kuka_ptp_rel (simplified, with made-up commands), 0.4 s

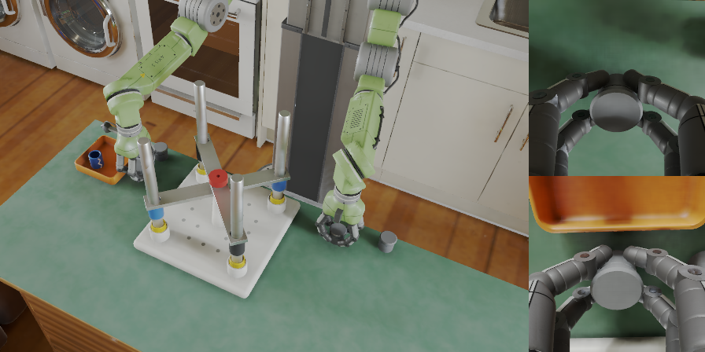R joints 10 2 46 30 152 93 -38, 520 -276 29, 0 0 -100, -100 0 0, 8, tips 20 -11 144, 18 14 145, -18 14 145, -18 -14 145. L joints 11 -3 26 66 145 108 44, 469 272 30, -1 0 -100, 0 100 0, 10, tips 19 12 145, 18 -14 145, -18 -14 145, -18 15 145. Torso joints 847. Base. Camera 1264 419 1081, -62 -27 -74, -44 90 4

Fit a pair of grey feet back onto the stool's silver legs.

R: PTP_REL {A1 -0.04, A2 -1.73, A3 3.10, A4 1.12, A5 -1.43, A6 3.33, A7 -1.38}
R: GRIP(0.0)
R: SET_thumb({thumb_x 0.0, thumb_y -1.4, thumb_z 0.8})
R: SET_index({index_x 0.0, index_y 2.1, index_z 1.5})
R: SET_middle({middle_x 0.0, middle_y 1.6, middle_z 1.6})
R: SET_ring({ring_x 0.0, ring_y -1.4, ring_z 1.2})
L: PTP_REL {A1 0.00, A2 -1.19, A3 2.22, A4 1.59, A5 -1.94, A6 3.80, A7 -1.94}
L: GRIP(0.0)
L: SET_thumb({thumb_x -0.3, thumb_y -3.0, thumb_z -1.5})
L: SET_index({index_x 0.0, index_y 4.0, index_z -3.5})
L: SET_middle({middle_x 0.0, middle_y 4.6, middle_z -3.4})
L: SET_ring({ring_x 0.0, ring_y -4.3, ring_z -3.5})
